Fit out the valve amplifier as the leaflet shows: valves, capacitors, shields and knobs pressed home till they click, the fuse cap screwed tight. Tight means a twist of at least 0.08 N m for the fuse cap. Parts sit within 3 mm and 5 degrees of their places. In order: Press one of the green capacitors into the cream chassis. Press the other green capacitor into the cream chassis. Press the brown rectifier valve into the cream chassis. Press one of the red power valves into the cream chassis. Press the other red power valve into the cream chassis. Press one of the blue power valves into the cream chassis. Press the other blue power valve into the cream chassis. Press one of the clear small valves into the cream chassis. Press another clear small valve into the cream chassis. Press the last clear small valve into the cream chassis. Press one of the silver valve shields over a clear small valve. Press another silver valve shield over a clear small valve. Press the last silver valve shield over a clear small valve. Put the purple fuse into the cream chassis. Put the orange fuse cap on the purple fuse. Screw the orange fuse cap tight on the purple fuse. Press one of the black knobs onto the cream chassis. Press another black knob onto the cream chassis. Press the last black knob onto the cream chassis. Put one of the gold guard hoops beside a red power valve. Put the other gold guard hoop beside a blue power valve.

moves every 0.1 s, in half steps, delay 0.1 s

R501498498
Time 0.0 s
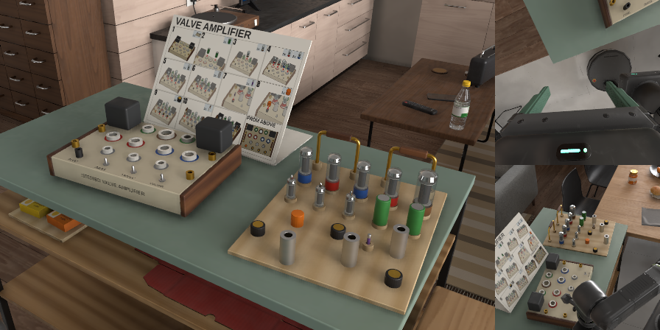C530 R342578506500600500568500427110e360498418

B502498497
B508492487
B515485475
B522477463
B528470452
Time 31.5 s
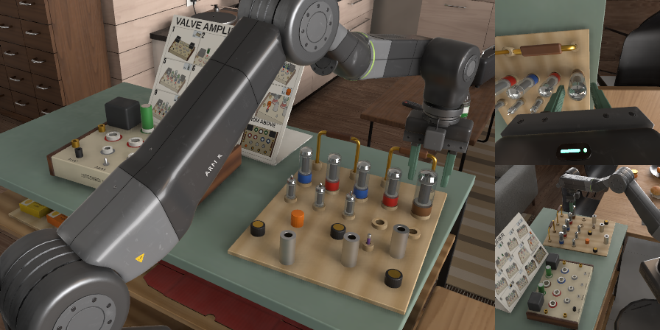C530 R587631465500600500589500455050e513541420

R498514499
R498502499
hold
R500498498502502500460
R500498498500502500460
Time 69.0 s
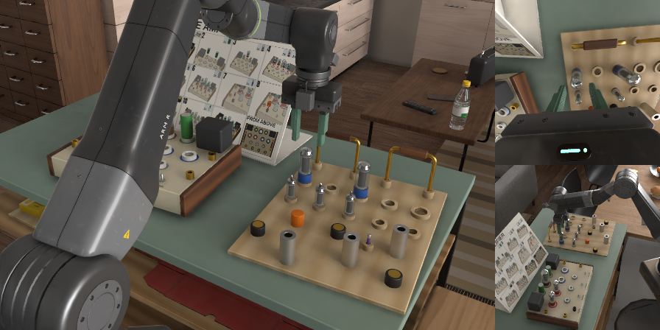C530 R532623494500600501589500454045e481526427

hold
hold
R498516499
R498536499
R500550498498500500500
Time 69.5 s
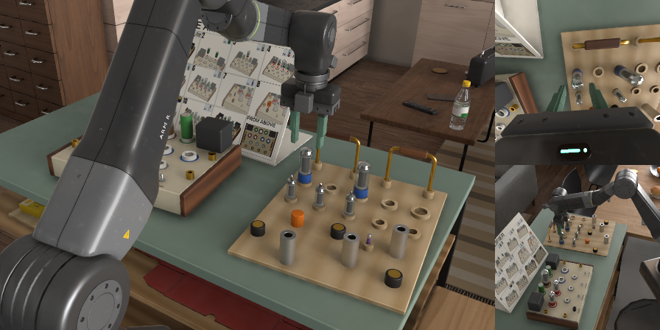C530 R532626494500600501589500454045e481526428

R500554498
R500546498
R500532498
R500514498
hold
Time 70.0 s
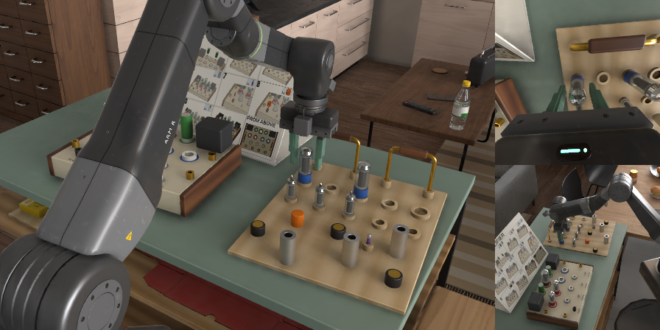C530 R532638495500600500589500454045e483531432

hold
R498498499500500500460
R498498499500500500460
R498498499500500500460
hold
R500498498500500500468
hold
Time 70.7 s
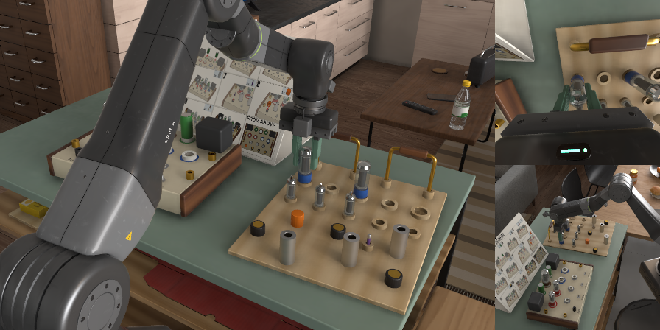C530 R532638495500600500589500454028e483531432

hold
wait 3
R498480499
R493460497
R480446494
R463442492
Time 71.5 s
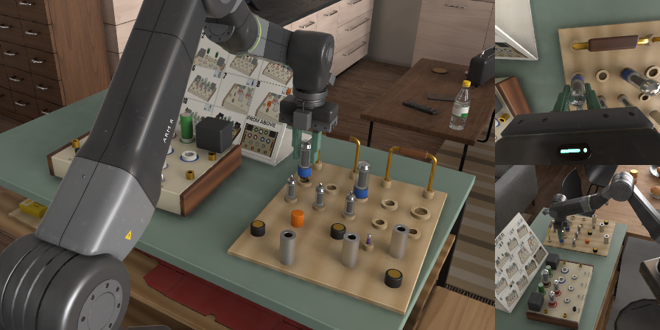C530 R531632494500600500589500454028e482530431

R438444490
R417450489
R406458494
R401464497500500500500
R398470502
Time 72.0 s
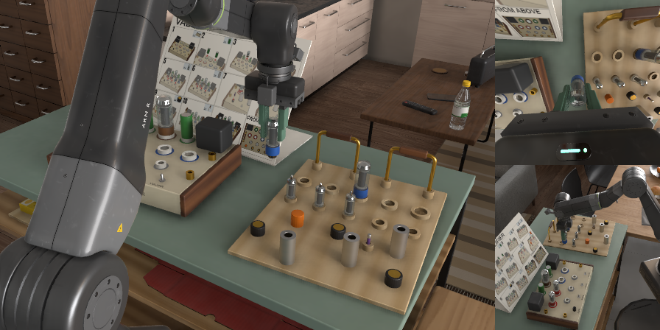C530 R511619493500600500589500454028e471519423

R399476506
R398480514
R399480518
R399482524
R402484529
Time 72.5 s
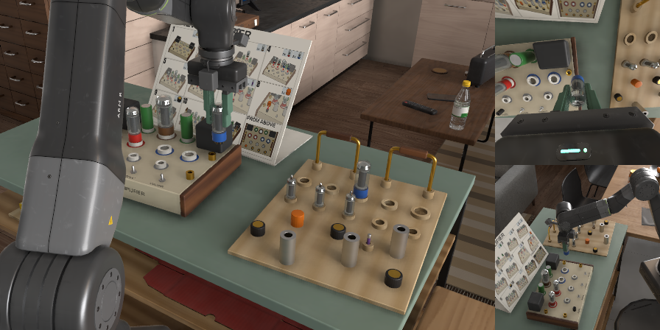C530 R483613497500600500589499454028e457513419

R405488535
R410492536
R422496535
R438500531
R458508522
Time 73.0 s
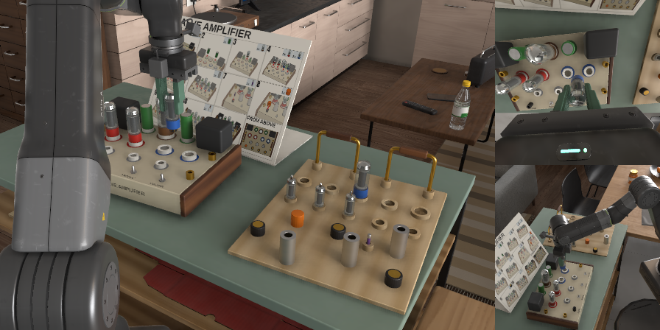C530 R459611507500600499589499454028e446515423

R476512512
R491506504
hold
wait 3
R503500497
hold
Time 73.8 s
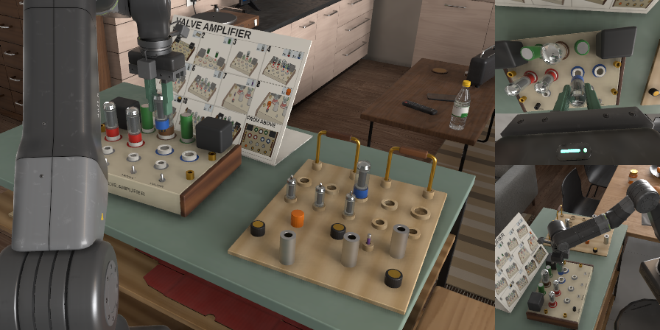C530 R454613509500600500589500454028e443517425

hold
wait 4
R501516498
R501536498
R501546498
R501544498502500500500
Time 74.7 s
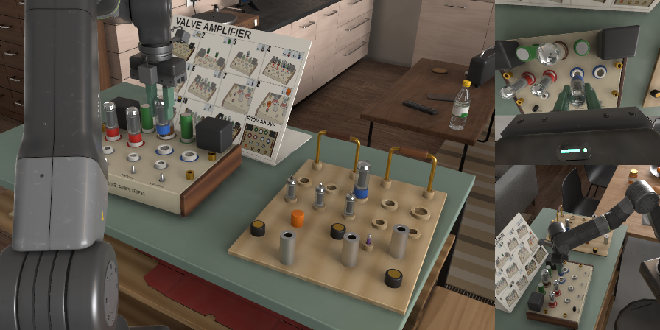C530 R455617509500600500589500454028e443518427

R500536498
R500530498
R502524500
R502522500
R501522498
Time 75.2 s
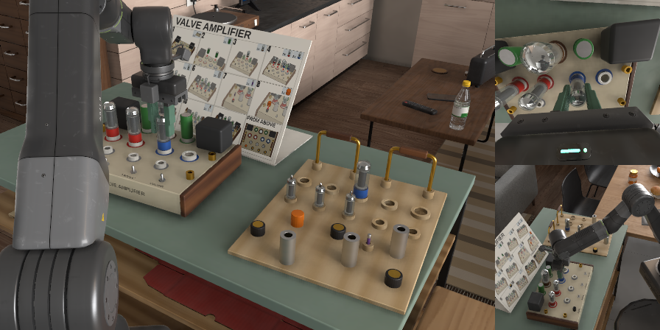C530 R455626509500600500589500455028e443521430

hold
hold
R501510498
R501502498500500500517
R501498498
hold
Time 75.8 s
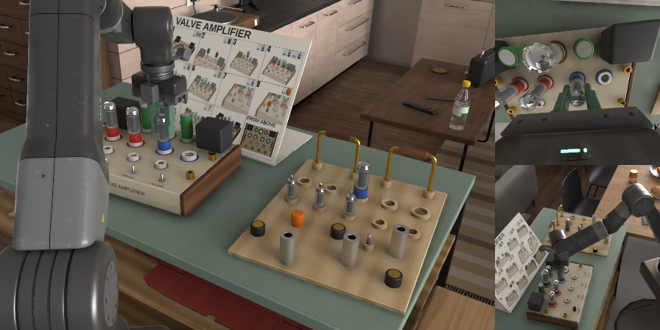C530 R455626509500600500589500455028e443521430

hold
R501494498
R501478498
R503456497
R509432496
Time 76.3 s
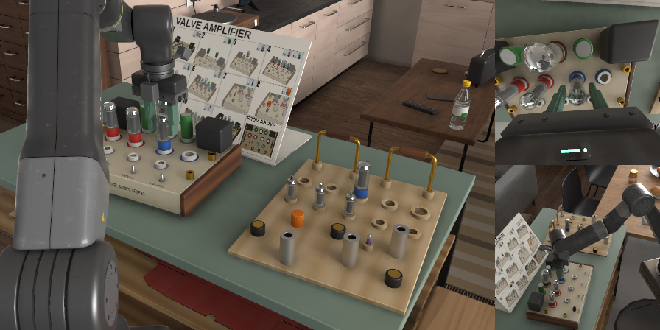C530 R455624509500600500589500455045e443520429

R517418494
R533424490
R548446485
R565474480
R581498477
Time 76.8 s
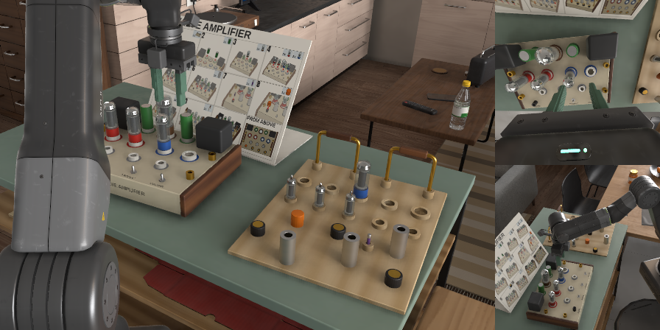C530 R461606507500600500589500455045e446515422

R594510472
R602512470
R604512469
R604514471
R602514472
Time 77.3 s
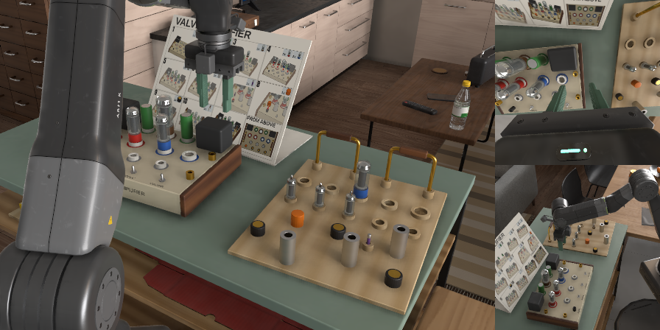C530 R487608500499600500589501455045e457514420

R602514470
R602512470
R604512471
R602514470
R602516470
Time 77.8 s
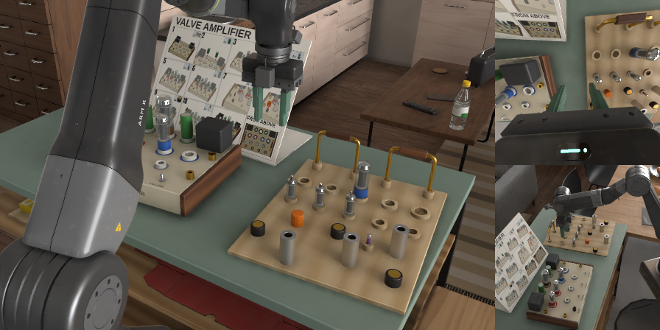C530 R515612493499600500589501455045e470517420

R602516470
R602516472
R598518471
R594520472
R582522474
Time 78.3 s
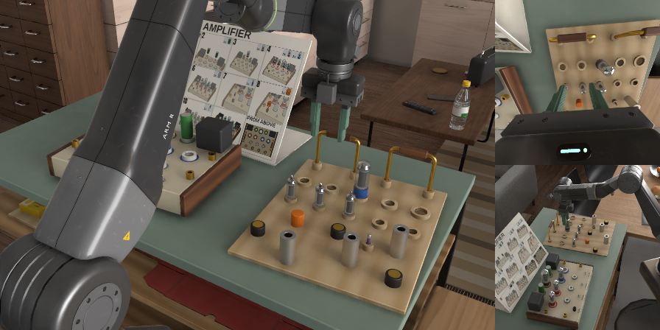C530 R544617485499600500589501455045e485523422

R567522480
R544518485
R524516490
R509510496
hold
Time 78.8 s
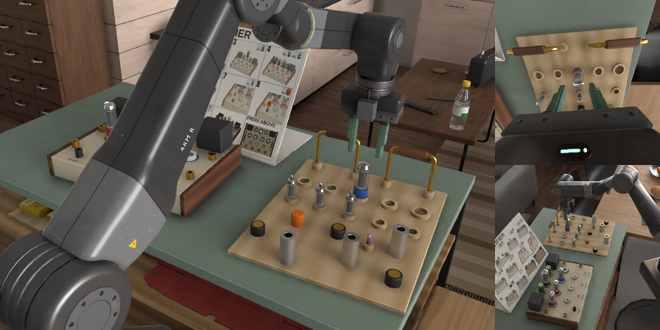C530 R560623480500600500589500455045e495530423

hold
hold
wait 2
R495496497
hold
hold
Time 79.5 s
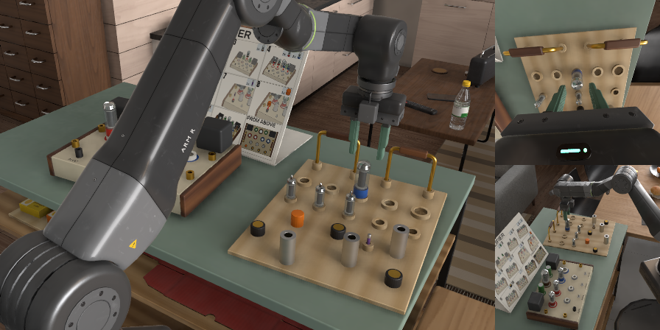C530 R560623480500600500589500455045e495530423

hold
R497518497
R497538497
R498552499
R498552499
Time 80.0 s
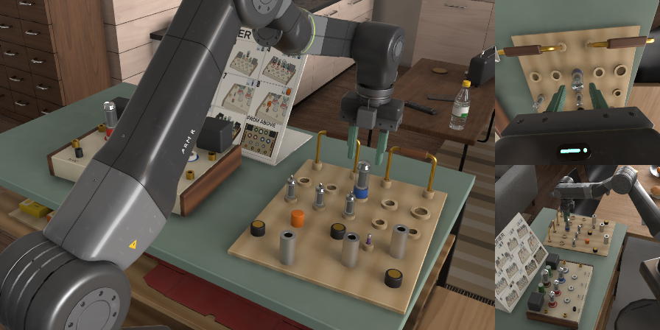C530 R560627480500600500589500455045e496531424

R498544499
R498530499
R500516498
hold
hold
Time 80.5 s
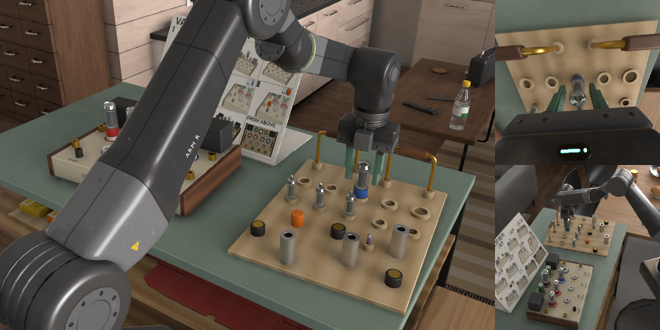C530 R560638480500600500589500455045e498535427

R498496499500500500460
R498498499500500500460
R498498499500500500460
hold
hold
R500498498500500500470
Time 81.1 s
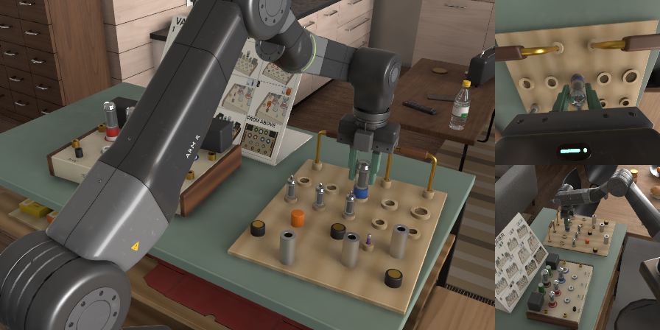C530 R560638480500600500589500455028e498535427

hold
hold
R497498497
hold
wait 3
R498480499
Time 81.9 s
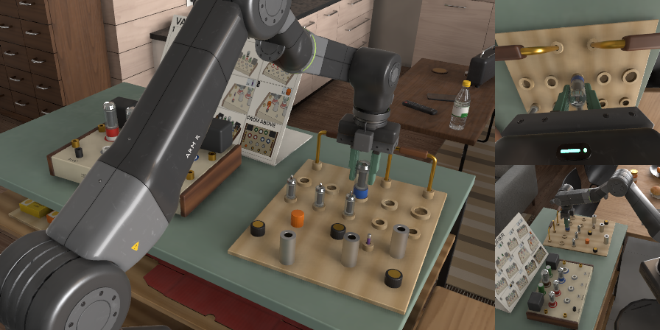C530 R560638480500600500589500455028e498535427

R492464500
R472454505
R449456510
R426458516
R412462517
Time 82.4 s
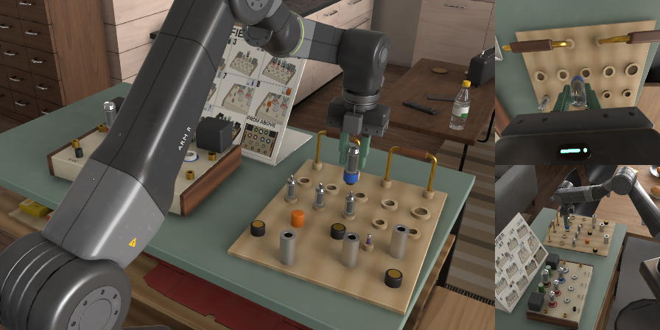C530 R552628482500600500589500455028e493530425

R404466519
R402470521
R402472521
R402474521
R402476521
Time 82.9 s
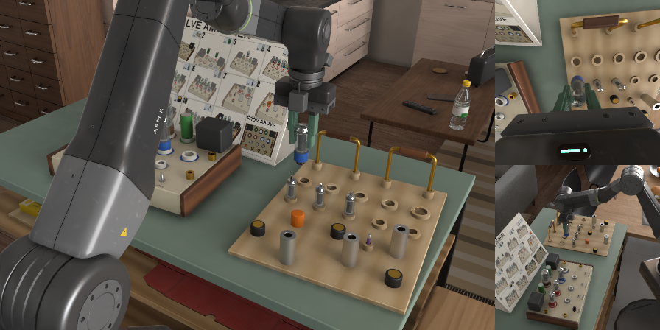C530 R526620488500600500589500455028e478520422

R400478522
R400478522
R402480521
R402482521
R400482520
